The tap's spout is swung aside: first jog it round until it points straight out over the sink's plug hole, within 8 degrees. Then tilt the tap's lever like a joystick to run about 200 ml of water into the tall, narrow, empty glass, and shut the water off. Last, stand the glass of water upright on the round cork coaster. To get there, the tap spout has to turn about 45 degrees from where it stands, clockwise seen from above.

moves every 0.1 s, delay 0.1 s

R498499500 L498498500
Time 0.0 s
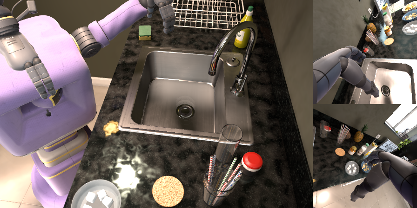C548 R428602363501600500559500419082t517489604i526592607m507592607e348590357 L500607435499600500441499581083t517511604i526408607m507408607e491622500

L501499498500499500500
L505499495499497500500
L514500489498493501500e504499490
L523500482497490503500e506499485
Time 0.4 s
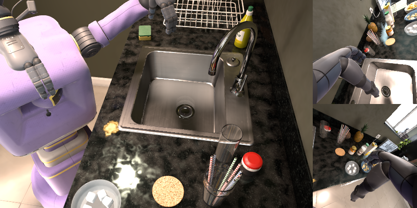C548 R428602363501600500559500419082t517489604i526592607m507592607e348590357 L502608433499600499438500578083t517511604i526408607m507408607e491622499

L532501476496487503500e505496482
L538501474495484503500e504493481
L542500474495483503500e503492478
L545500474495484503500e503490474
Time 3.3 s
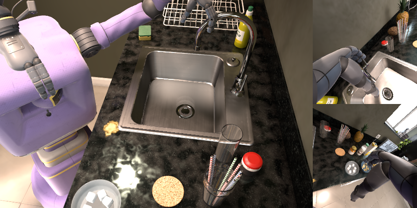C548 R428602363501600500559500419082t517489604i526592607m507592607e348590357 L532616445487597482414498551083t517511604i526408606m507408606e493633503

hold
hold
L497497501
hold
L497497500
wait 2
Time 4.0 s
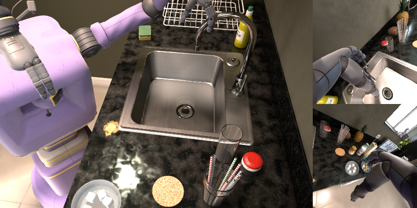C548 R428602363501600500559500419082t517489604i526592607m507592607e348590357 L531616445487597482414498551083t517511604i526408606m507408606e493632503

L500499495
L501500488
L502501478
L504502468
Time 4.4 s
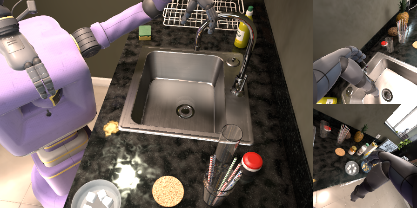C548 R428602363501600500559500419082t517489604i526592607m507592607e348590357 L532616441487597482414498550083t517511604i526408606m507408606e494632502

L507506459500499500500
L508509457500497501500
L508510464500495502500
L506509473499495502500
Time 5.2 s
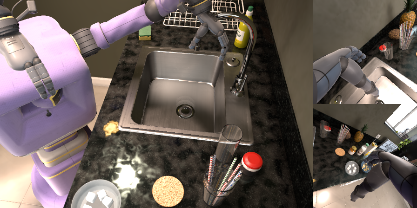C548 R428602363501600500559500419082t517489604i526592607m507592607e348590357 L538623416484597480410494542083t517511604i526408606m507408606e497627488

L508513471499491502500e502494480
L510517464498489502500
L512521458498488502500
L513521456498488502500
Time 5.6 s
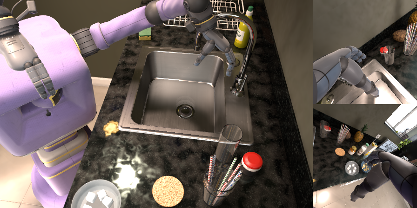C548 R428602363501600500559500419082t517489604i526592607m507592607e348590357 L542630402484596476405491529083t517511604i526408606m507408606e498625480

L512520456498488501500
L512520456498488501500
L512520456498489501500e494499451
L512520456498489500500
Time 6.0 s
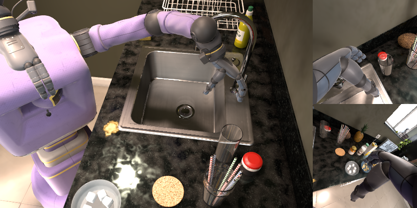C548 R428602363501600500559500419082t517489604i526592607m507592607e348590357 L549640381486595471401489511083t517511604i526408606m507408606e498625462

L510516461499490500500
L508514468499491500500
L505509479499494500500
L502505489499496500500
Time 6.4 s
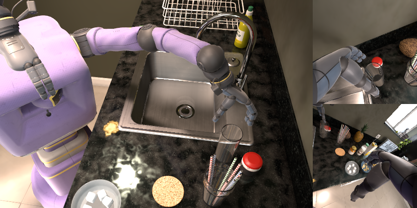C548 R428602363501600500559500419082t517489604i526592607m507592607e348589357 L553648365490594468401488497083t517511604i526408606m507408606e492626440

L500501495
hold
hold
hold
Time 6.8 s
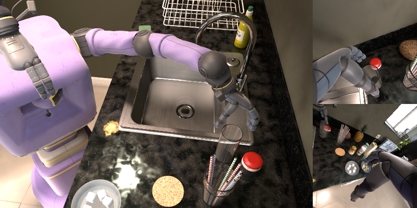C548 R428602363501600500559500419082t517489604i526592607m507592607e348589357 L554649362490594467401488495083t517511604i526408606m507408606e489628433

hold
hold
L496499503
hold
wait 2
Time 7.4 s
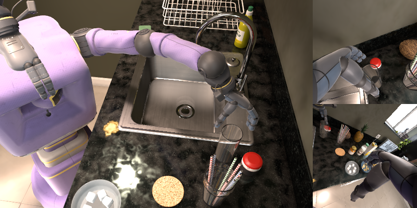C548 R428602363501600500559500419082t517489604i526592607m507592607e348589357 L554649363490594467401488495083t517511604i526408606m507408606e490628435

hold
L497502501
L497506501
L498513501
L498518501t500496501i500505500m500505500
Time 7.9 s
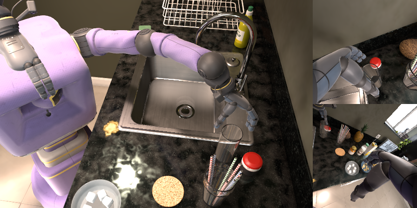C548 R428602363501600500559500419082t517489604i526592607m507592607e348589357 L554651363490594467401488495083t517511604i526408606m507408606e491628436

L499520501
L498519500i500505500m500505500
L498514501t500494501m500501500
L498509501t500499500m500501500
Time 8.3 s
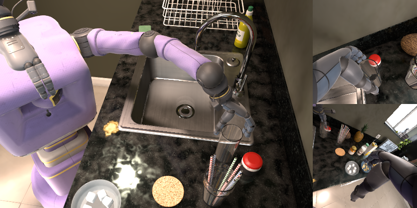C548 R428602363501600500559500419082t517489604i526592607m507592607e348589357 L554659363490594467401488495079t517507605i526413606m507413606e494632439

L498503501m500501500
hold
hold
Lt500493500i500506500m500506500
Lt500487500i500512500m500512500
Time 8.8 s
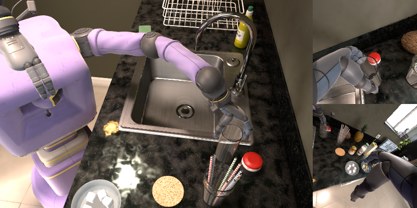C548 R428602363501600500559500419082t517489604i526592607m507592607e348589357 L554662363490594467401488494076t517506605i526414606m507414606e494634440

Lt500487500i500512500m500512500
Lt500496500i500503500m500502500
Lt500492501i500504500m500501500
Lt501479500i500513499m500505500
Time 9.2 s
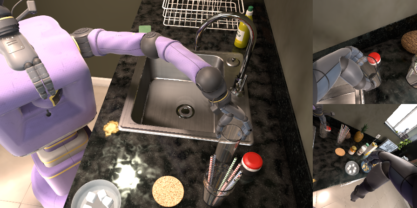C548 R428602363501600500559500419082t517489604i526592607m507592607e348589357 L554662363490594467401488495059t517497605i526422607m507422607e494634440

Lt502467496i500522497m500511500
Lm500511499
Lt502468494i500525496m500514499
L498495501i500525495
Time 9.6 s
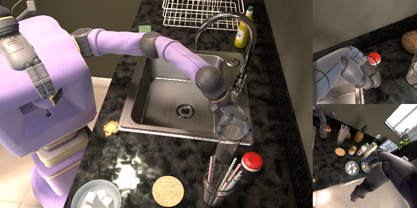C548 R428602363501600500559500419082t517489604i526592607m507592607e348589357 L554662363490594467401488495056t517494606i526422607m507422607e494634440

L498490501
L498482500t501469494
L498477501
L497479502
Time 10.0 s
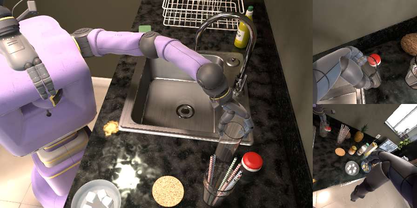C548 R428602363501600500559500419082t517489604i526592607m507592607e348590357 L554658363490594467401488495056t517494606i526422607m507422607e493632439

L497485501
L498492501
hold
hold
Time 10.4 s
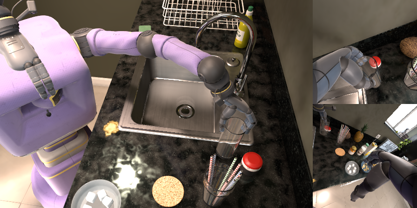C548 R428602363501600500559500419082t517489604i526592607m507592607e348589357 L554653363490594467401488495056t517494606i526422607m507422607e491630436

hold
L497495506
L497493513500499500500e504496513
L496491524500497500500e509495525
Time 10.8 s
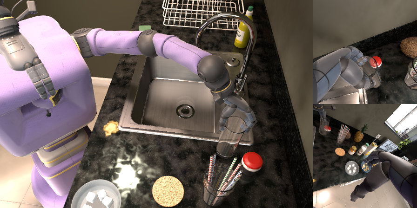C548 R428602363501600500559500419082t517489604i526592607m507592607e348589357 L554653364490594467401488494056t517494606i526422607m507422607e492630437

L495490534500496500500e511495537
L491490542500495500500e511497547
L486493547500494500500e510500551
L481498546500494500500e507505551
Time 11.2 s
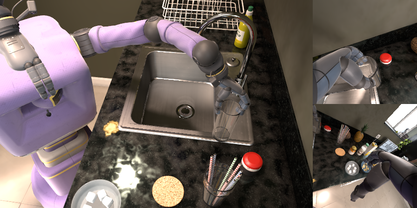C548 R428602363501600500559500419082t517489604i526592607m507592607e348589357 L552650380493594467401488487056t517494606i526422607m507422607e497627455

L478503541500494500500e504506544
L481504530500495500500
L485504520500496500500
L488504512
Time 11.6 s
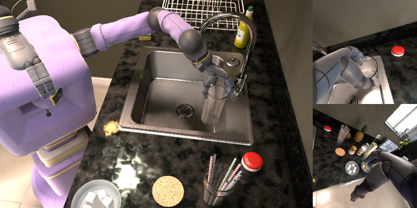C548 R428602363501600500559500419082t517489604i526592607m507592607e348589357 L545652396496594466403489479055t517494606i526422607m507422607e500630475

L490503510500498500500
L488505514500497500500
L484509521500497500500
L482516529500496500500
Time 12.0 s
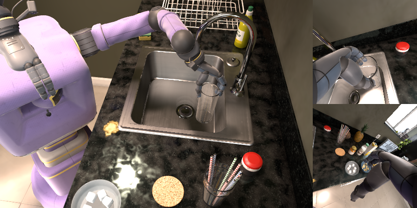C548 R428602363501600500559500419082t517489604i526592607m507592607e348589357 L541655402498594466404489475055t517494606i526422607m507422607e500632482

L481523536500495500500
L485528539501495500500
L489530539501496500500
L494532539500497500500
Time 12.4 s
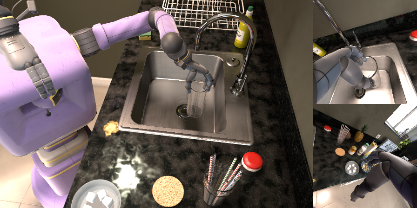C548 R428602363501600500559500419082t517489604i526592607m507592607e348589357 L535667418501594466406489468055t517493606i526422607m507422607e498641496

L497533539500498500500t503469494
L499534538500498500500
L500533537500498500500
L500532536501498500500e479519527
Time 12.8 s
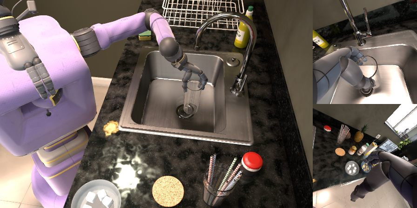C548 R428602363501600500559500419082t517489604i526592607m507592607e348590357 L534683435502594466407489465055t517493606i526422607m507422607e491652512

L500529533e480519523
L500524524500499500500
L499518516
L498514509
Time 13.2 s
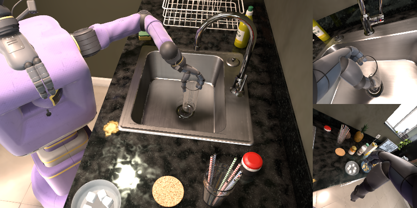C548 R428602363501600500559500419082t517489604i526592607m507592607e348590357 L535696447502594466408489463055t517493606i526422607m507422607e483659523

L499510505
L499509502
L499510501
L498508501
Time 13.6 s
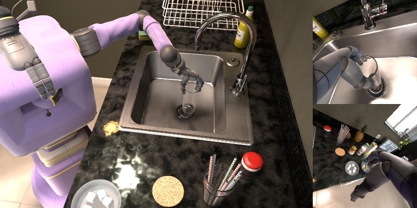C548 R428602363501600500559500419082t517489604i526592607m507592607e348590356 L535702449502594467408489463055t517493606i526422607m507422607e481660525

L498506501
hold
L499499500
hold
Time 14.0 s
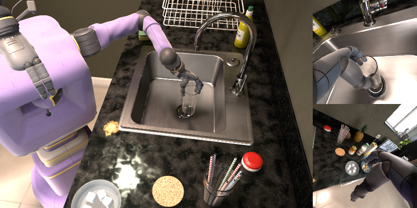C548 R428602363501600500559500419082t517489604i526592607m507592607e348590357 L535705449503594466408489463055t517493606i526422607m507422607e480660525

hold
L499500500
L499501500
hold
L499501501500499500500
hold
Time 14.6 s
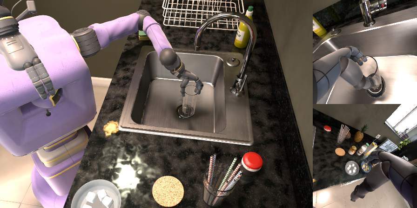C548 R428602363501600500559500419082t517489604i526592607m507592607e348590357 L535705449503594466408490462055t518494606i526423607m507423607e481660525

L498501501
Lt501476497i500518497m500510499
Lt500492500i500506500m500503500
Lt500501500i500499500m500499500
Lt500503500i500497500m500496500
Lt500504500i500495500m500495500
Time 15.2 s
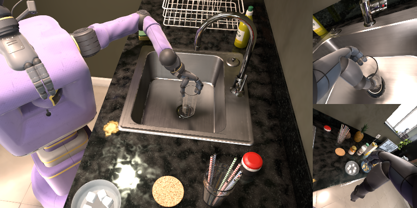C548 R428602363501600500559500419082t517489604i526592607m507592607e348590357 L535705449504594466408490462058t518496606i526422607m507422607e481660525

L499500501t499510500i500490500m500491500
Lt499508500i500494500m500496500
Lt499503500i500499500m500499500
L498497500t500504499i500496500m500496500
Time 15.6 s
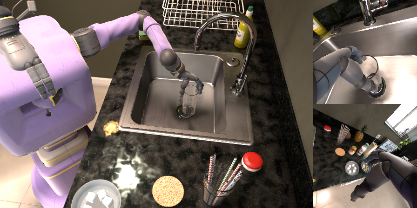C548 R428602363501600500559500419082t517489604i526592607m507592607e348590357 L535706449503594466408489462075t517505606i526414607m507414607e481660525

L498492500
L499486500
L499476498501501500500
L500468495502501499500t500493501i500505500m500505500
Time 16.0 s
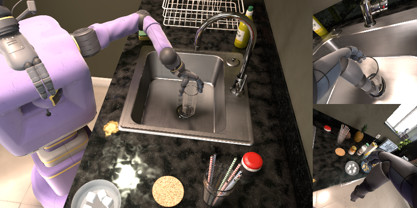C548 R428602363501600500559500419082t517489604i526592607m507592607e348590357 L535704449503594466408489462082t517509605i526411607m507411607e481660525

L503469485507503499500t500486501i500511500m500511500
L507474474511506500500t500487501i500511500m500511500
L509478466514507500500t499490500i500511500m500511500
L510480463516507499500t499491500i500511500m500511500
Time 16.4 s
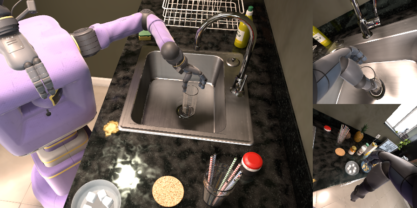C548 R428602363501600500559500419082t517489604i526592607m507592607e348590357 L537691443502597476406493466062t517497606i526420607m507420607e488655518

L510480462517508498500t500490500i500511500m500511500
Re503501500 L510481462517508499500t500496500i500502500m500500499e521473447
L509481462517508499500t501486498i500508498m500503499e516473446
L509480463516508498500t500498500i500503500m500503500e510476446
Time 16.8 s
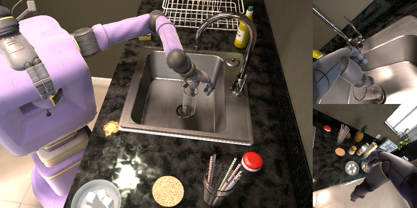C548 R428602363501600500559500419082t517489604i526592607m507592607e348590357 L542684427502600501403502477042t517488606i526431607m507431607e499644496

L509482463517508499500t500494499i500508499m500505500
L510482463517508499500t500504500i500501500m500501500
L510482467516508499500
L512482472516508499500i500499500m500499500
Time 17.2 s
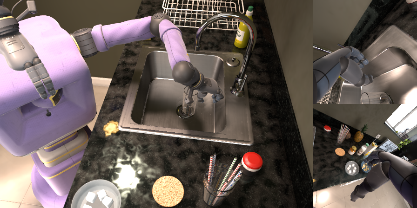C548 R428602363501600500559500419082t517489604i526592607m507592607e348590357 L546676411505596526401508490032t517482605i526435606m507435606e501635472

L515481480516508498500
L517481488516508498500
L520482497516508499500
L523482504517508499500
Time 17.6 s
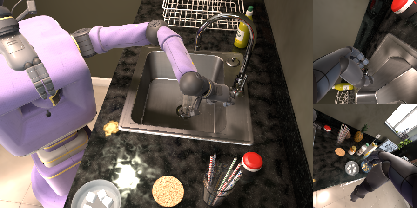C548 R428602363501600500559500419082t517489604i526592607m507592607e348590357 L553668402511587548401510505036t517486605i526434606m507434606e498631454

L526481513517508499500
L527481520516508499500e498497493
L529482525516508498500e499498497
L528485525515508499500e500500499
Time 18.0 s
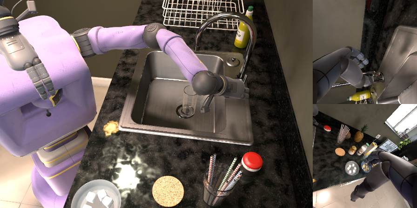C548 R428602363501600500559500419082t517489604i526592607m507592607e348590357 L566660407519573566402508519036t517486605i526434606m507434606e496630449

L521493524511506499500
L514501523506503499500
L509509523
L506513521501501500500e506511516
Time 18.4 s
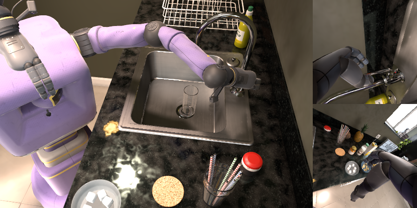C548 R428602363501600500559500419082t517489604i526592607m507592607e348589357 L576657417526560575404506528036t517486605i526434606m507434606e497630452

L503511517e506511513
L501507512
L499503506
hold
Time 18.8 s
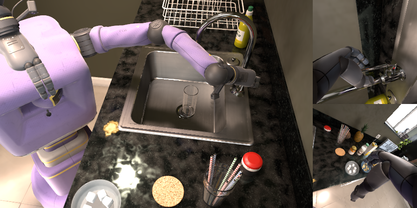C548 R428602363501600500559500419082t517489604i526592607m507592607e348590357 L579662424526560576405505529036t517486605i526434606m507434606e500633459

hold
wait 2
L499498500
L499497499
hold
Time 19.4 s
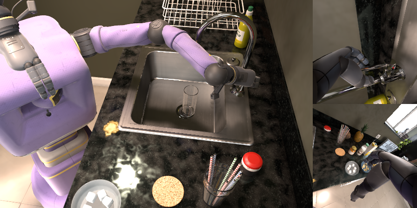C548 R428602363501600500559500419082t517489604i526592607m507592607e348590357 L579663425527560576405505529036t517486605i526434606m507434606e500634459

hold
hold
L494498501
L488498502
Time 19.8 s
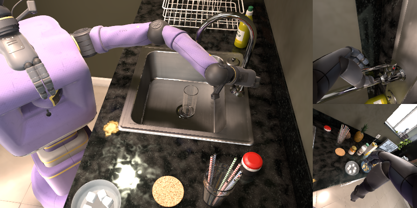C548 R428602363501600500559500419082t517489604i526592607m507592607e348590357 L579663425527560576405505529036t517486605i526434606m507434606e500633459

L480498504
L475498504
L478499504i500502500m500502500
L483499503500499500500i500504500m500504500
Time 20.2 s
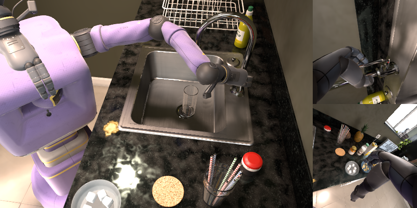C548 R428602363501600500559500419082t517489604i526592607m507592607e348590357 L572663426527560576405506530040t517486605i526430607m507430607e500632465

L490498502i500506499m500506499
Li500507499m500507499
L497498503i500508499m500508499
Li500508499m500508499
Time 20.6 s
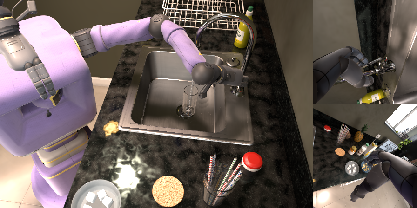C548 R428602363501600500559500419082t517489604i526592607m507592607e348590357 L569663426527560576405506529040t517486605i526431607m507431607e500632468

Li500508499m500508499
L497498503500499500500
Li500507499m500507499
Li500507499m500507499
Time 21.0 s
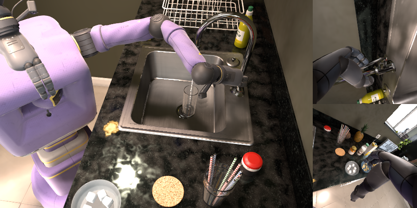C548 R428602363501600500559500419082t517489604i526592607m507592607e348590357 L569663426527560575405506529037t517486605i526433607m507433607e500632468

hold
hold
hold
hold
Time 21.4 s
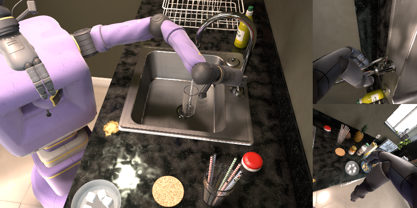C548 R428602363501600500559500419082t517489604i526592607m507592607e348590357 L569663426527560575405506530036t517486605i526434607m507434607e500632468

hold
Li500506498m500506498
hold
hold
